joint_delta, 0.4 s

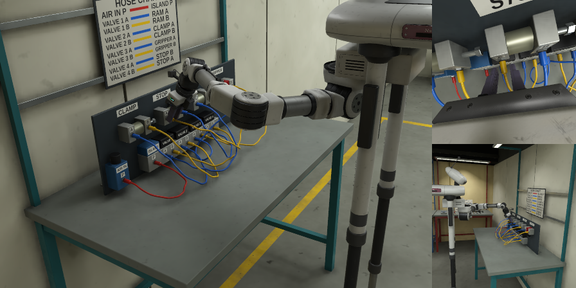R joints -71 96 82 106 -80 -71 -37, 811 148 204, 50 0 -86, -1 -100 -1, 26. Torso joints 655. Base. Camera -190 1304 769, 53 -75 -41, -83 -56 -4

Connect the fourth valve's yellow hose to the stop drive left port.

R442526447568455467488500 T501
